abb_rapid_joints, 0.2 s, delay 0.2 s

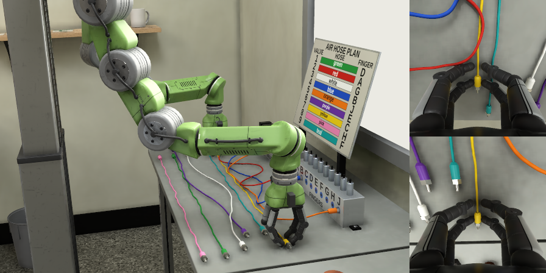R joints 29 15 3 76 143 114 114, 462 -405 814, 0 0 -100, 100 -1 0, 11, tips 18 -14 146, 18 13 146, -18 14 146, -18 -14 146. L joints 19 -4 36 58 145 109 124, 470 329 815, 0 0 -100, -100 3 0, 10, tips 19 13 147, 18 -13 146, -18 -14 146, -18 14 146. Torso joints 810. Base. Camera 26 -1530 1429, 20 94 -28, 97 -22 -4
T_ROB_R: MoveAbsJ [28.7,14.8,2.5,76.2,142.6,114.3,114.2], vmax, fine, tool0;
T_ROB_R: g_MoveTo 10.8;
T_ROB_R: Set_thumb [18.4,-13.7,146.3];
T_ROB_R: Set_index [18.4,13.1,146.4];
T_ROB_R: Set_middle [-18.4,13.6,146.3];
T_ROB_R: Set_ring [-18.4,-14.4,146.2];
T_ROB_L: MoveAbsJ [18.9,-4.2,35.7,58.1,145.2,109.1,124.3], vmax, fine, tool0;
T_ROB_L: g_MoveTo 10.1;
T_ROB_L: Set_thumb [18.5,12.7,146.5];
T_ROB_L: Set_index [18.4,-13.4,146.4];
T_ROB_L: Set_middle [-18.4,-13.8,146.3];
T_ROB_L: Set_ring [-18.4,14.5,146.2];
Set_torso [809.5];
Set_base [0.0,0.0,0.0];

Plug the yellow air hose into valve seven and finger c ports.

T_ROB_R: MoveAbsJ [28.7,14.9,2.2,75.7,142.9,113.7,114.5], vmax, fine, tool0;
T_ROB_R: g_MoveTo 0.0;
T_ROB_R: Set_thumb [18.4,2.4,139.3];
T_ROB_R: Set_index [18.4,-9.8,135.4];
T_ROB_R: Set_middle [-18.4,-9.8,135.5];
T_ROB_R: Set_ring [-18.4,8.2,135.3];
T_ROB_L: MoveAbsJ [18.9,-4.0,35.3,57.9,145.4,108.6,124.6], vmax, fine, tool0;
T_ROB_L: g_MoveTo 0.0;
T_ROB_L: Set_thumb [18.5,-5.9,138.6];
T_ROB_L: Set_index [18.4,11.4,134.4];
T_ROB_L: Set_middle [-18.4,11.7,134.4];
T_ROB_L: Set_ring [-18.4,-11.2,134.4];
Set_base [0.2,0.0,0.0];
